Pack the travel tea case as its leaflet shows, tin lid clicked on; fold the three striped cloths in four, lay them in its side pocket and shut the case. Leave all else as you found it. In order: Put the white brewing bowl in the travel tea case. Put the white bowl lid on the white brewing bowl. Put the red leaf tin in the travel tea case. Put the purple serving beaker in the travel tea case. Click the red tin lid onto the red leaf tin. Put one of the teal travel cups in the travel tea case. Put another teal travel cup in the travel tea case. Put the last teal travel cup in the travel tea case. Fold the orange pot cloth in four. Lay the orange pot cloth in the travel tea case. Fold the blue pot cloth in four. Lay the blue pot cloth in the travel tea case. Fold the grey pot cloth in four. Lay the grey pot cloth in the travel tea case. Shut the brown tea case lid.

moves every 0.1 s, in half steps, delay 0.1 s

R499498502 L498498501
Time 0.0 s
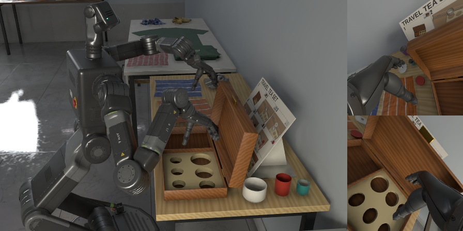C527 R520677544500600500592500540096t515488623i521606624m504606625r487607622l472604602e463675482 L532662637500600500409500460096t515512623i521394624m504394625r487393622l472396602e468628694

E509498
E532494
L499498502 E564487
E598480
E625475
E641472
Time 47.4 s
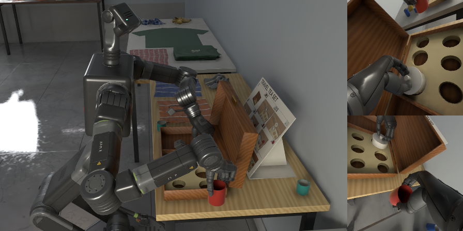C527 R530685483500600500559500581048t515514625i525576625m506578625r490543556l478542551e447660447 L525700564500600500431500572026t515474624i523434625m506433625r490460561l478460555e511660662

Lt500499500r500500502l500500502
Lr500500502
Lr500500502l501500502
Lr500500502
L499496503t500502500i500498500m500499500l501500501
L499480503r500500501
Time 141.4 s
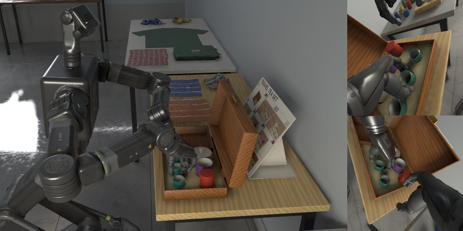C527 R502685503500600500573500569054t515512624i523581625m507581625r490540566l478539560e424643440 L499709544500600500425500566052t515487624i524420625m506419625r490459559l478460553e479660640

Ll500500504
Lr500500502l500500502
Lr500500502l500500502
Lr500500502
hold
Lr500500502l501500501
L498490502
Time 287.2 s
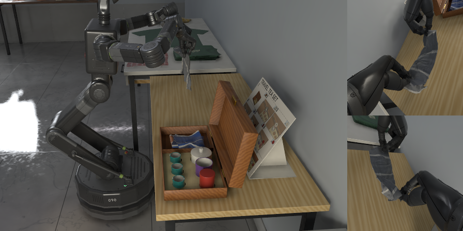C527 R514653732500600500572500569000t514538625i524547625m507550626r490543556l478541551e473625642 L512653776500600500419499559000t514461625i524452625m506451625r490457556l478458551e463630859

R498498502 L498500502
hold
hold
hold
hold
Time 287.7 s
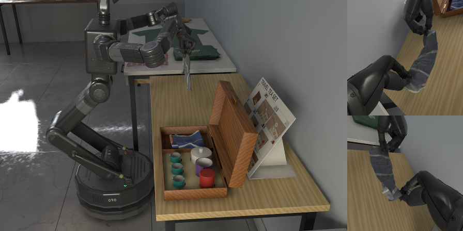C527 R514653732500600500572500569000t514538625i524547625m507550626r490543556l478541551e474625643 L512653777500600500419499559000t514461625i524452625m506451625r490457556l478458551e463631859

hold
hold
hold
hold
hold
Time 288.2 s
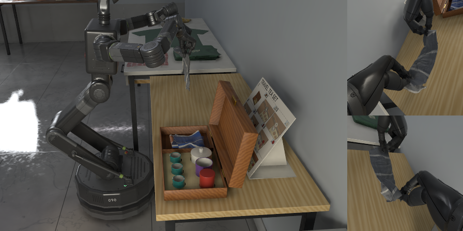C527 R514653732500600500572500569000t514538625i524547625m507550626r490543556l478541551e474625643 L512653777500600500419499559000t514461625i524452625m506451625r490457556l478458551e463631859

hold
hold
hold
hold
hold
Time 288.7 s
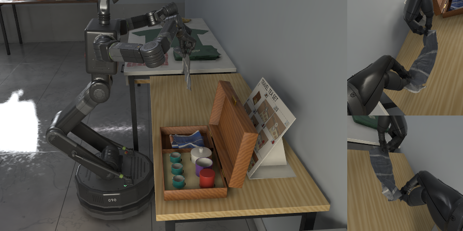C527 R514653732500600500572500569000t514538625i524547625m507550626r490543556l478541551e474625643 L512653777500600500419499559000t514461625i524452625m506451625r490457556l478458551e463631859

hold
hold
hold
hold
hold
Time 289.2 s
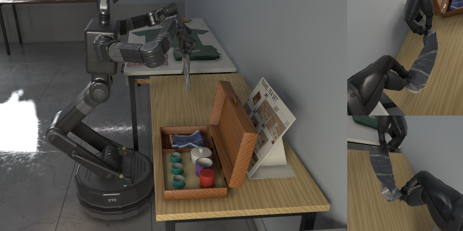C527 R514653732500600500572500569000t514538625i524547625m507550626r490543556l478541551e474625643 L512653777500600500419499559000t514461625i524452625m506451625r490457556l478458551e463631859

hold
R504506500 L504504502
R512512499 L512512505
R524522500498502500500 L522522507
R532526498 L530526508
R534530500 L534530506
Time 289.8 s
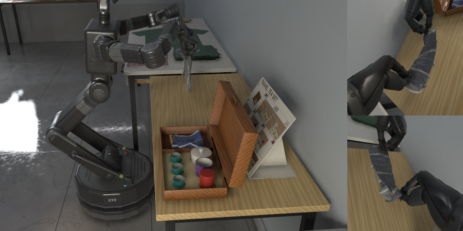C527 R519657732500600499573501569000t514538625i524547625m507550626r490543556l478541551e475627644 L516657778499600501419499559000t514461625i524452625m506451625r490457556l478458551e463633859

R536528498 L534530504498500498500
R536528500 L536528504
R536528502 L536526504
R536528502 L536526504
R536526502 L536526502
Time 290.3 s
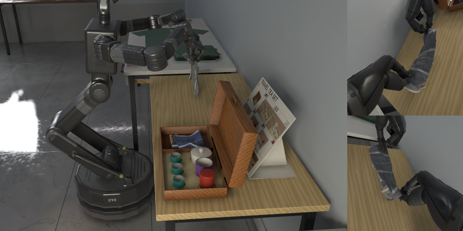C527 R528665733500600499573501569000t514538625i524547625m507550626r490543556l478541551e477631646 L525665779500600500419500559000t514461625i524452625m506451625r490457556l478458551e465637857

R536524500 L536526502
R536526502 L538526502
R538526502 L538526502
R538526502 L538526502
R538526502 L538524502e511506485
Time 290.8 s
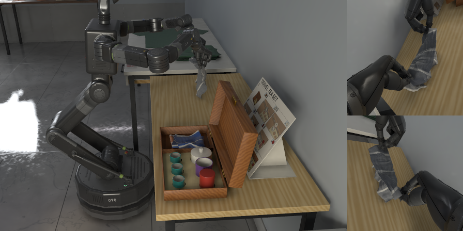C527 R538672733499600499573501569000t514538625i524547625m507550626r490543556l478541551e480635651 L535672780500600500420500559000t514461625i524452625m506451625r490457556l478458551e468641854

R538524500e511508519 L538524502
R538524502e511508519 L538524502
R538524502e511510521 L538526504
R538526502e512514525 L536528502
R538524502e510514525 L538524502
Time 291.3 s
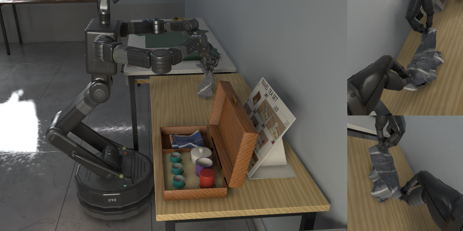C527 R548679734500600499573501569000t514538625i524547625m507550626r490543556l478541551e483637656 L545679780500600500419500559000t514461625i524452625m506451625r490457556l478458551e471643849

R538524502e510512525 L538524502
R538524502 L538524502
R538526502500500498500 L538524502
R538524502 L538524502
R538522502 L538524502
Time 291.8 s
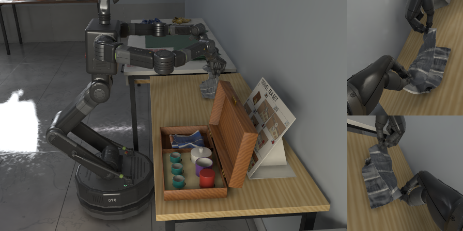C527 R559686734500600499573500569000t514538625i524547625m507550626r490543556l478541551e486641663 L556685781500600500419500559000t514461625i524452625m506451625r490457556l478458551e474646842

R538522502 L536524502
R534522502 L534520502
R530518504 L530518502
R522512501 L522512501
R514508501 L514508501
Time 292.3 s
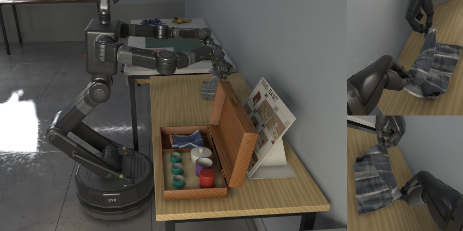C527 R567691735500600500573500569000t514538625i524547625m507550626r490543556l478541551e488644671 L564691782500600500419500559000t514461625i524452625m506451625r490457556l478458551e477648835

L506502500
R500500500
hold
hold
L498498500
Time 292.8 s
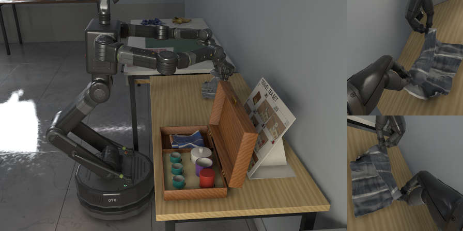C527 R568692735500600500573500569000t514538625i524547625m507550626r490543556l478541551e488644672 L565692782500600500419500559000t514461625i524452625m506451625r490457556l478458551e478648834

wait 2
R496502502 L496502498
R494508504 L494510494
R491518507 L493518491
R489522511 L491524489
R487524513 L487526489
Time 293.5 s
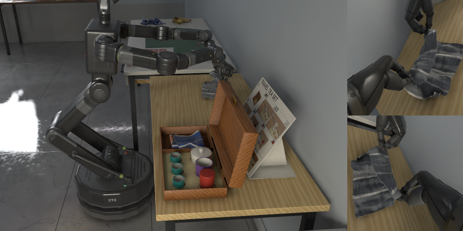C527 R567695736500600499573500569000t514538625i524547625m507550626r490543556l478541551e488646672 L565695780500600500419500559000t514461625i524452625m506451625r490457556l478458551e478650834

R487522511 L485526489502500500500
R485522511502500500500 L485524489
R485522511 L487524489
R483522509 L485524491
R484520507 L482524493e496508506
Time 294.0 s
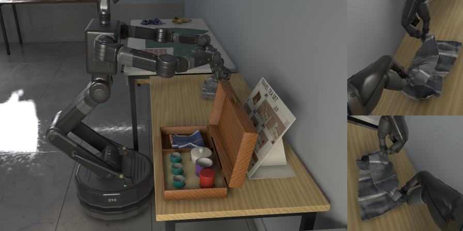C527 R565701739500600500573500569000t514538625i524547625m507550626r490543556l478541551e487649671 L562702778500600501419500559000t514461625i524452625m506451625r490457556l478458551e476653834

R481520509e498506498 L478524497
R481518509500498500500e500504500 L478522497
R479518509 L474524498
R479518509 L474522498
R479516511 L474520500
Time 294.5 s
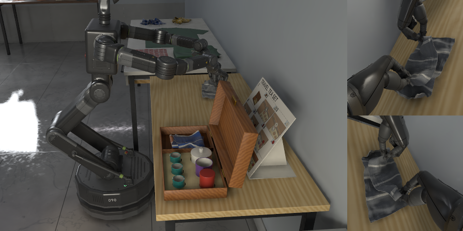C527 R560707741500600500572500569000t514538625i524547625m507550626r490543556l478541551e487651670 L557708777500600501419500559000t514461625i524452625m506451625r490457556l478458551e474656838

R477512511 L476518500
R479512509 L476514504
R480510507 L473512508
R480510507 L475508510
R479510509 L475506514
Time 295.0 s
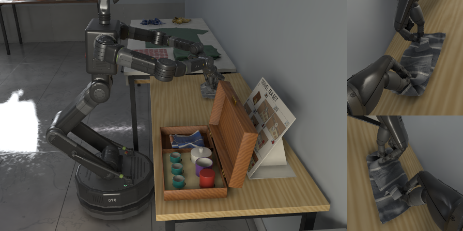C527 R556710743500600500572500569000t514538625i524547625m507550626r490543556l478541551e486653668 L551713778500600501419500559000t514461625i524452625m506451625r490457556l478458551e471659842

R479510511 L475504518
R479510513 L474506522
R481508517 L474504522
R481506517 L476502523
R481502517 L478500523
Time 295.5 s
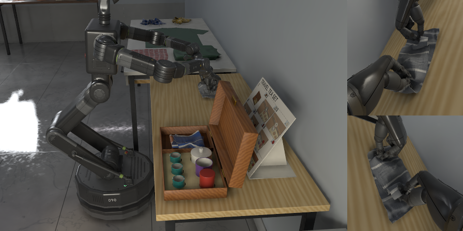C527 R551713746500600500572500569000t514538625i524547625m507550626r490543556l478541551e485654668 L545714783500600501419500559000t514461625i524452625m506451625r490457556l478458551e466660849

R483502515 L479500521
R487502511 L483500515
R491500507 L487498511
R494498504 L494498506
hold
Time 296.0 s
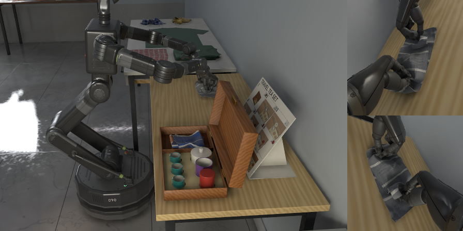C527 R548714749500600500572500569000t514538625i524547625m507550626r490543556l478541551e485655669 L541715787500600501419500559000t514461625i524452625m506451625r490457556l478458551e463660853

hold
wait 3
R496496498
R492496495
R486496495
R482496493500502500500e499492490
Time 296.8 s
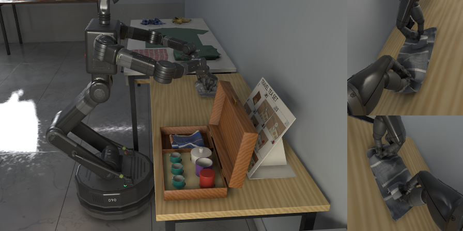C527 R547714749500600500572500569000t514538625i524547625m507550626r490543556l478541551e485655668 L541715787500600501419500559000t514461625i524452625m506451625r490457556l478458551e463660853

R480498495
R482498495
R486504495
R490506495
R494506498
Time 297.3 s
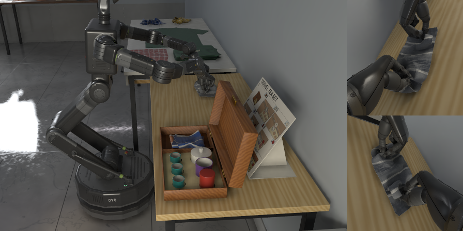C527 R544714748500600500573500569000t514538625i524547625m507550626r490543556l478541551e484654665 L541715787500600501419500559000t514461625i524452625m506451625r490457556l478458551e463660853

R496504500
R498502498
hold
hold
R498498500
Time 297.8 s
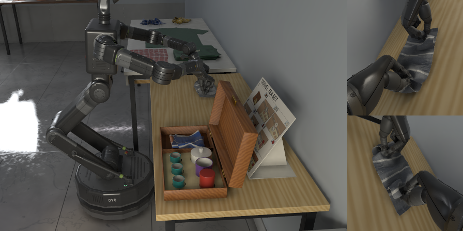C527 R543716748500600500573500569000t514538625i524547625m507550626r490543556l478541551e484655665 L541715787500600501419500559000t514461625i524452625m506451625r490457556l478458551e463660853

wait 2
R498500500
R498502500
R498502500
R498502500
R498502500
R498502500
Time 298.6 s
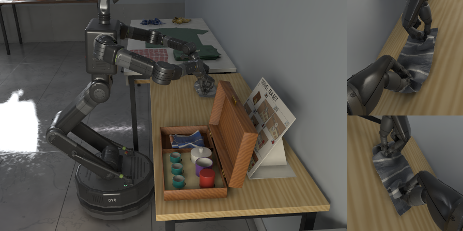C527 R543716748500600500573500569000t514538625i524547625m507550626r490543556l478541551e484655665 L541715787500600501419500559000t514461625i524452625m506451625r490457556l478458551e463660853

Rm497479486
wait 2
L498498502
R498502498 L498498506
L499498512
L499498514500502500500
L499498516
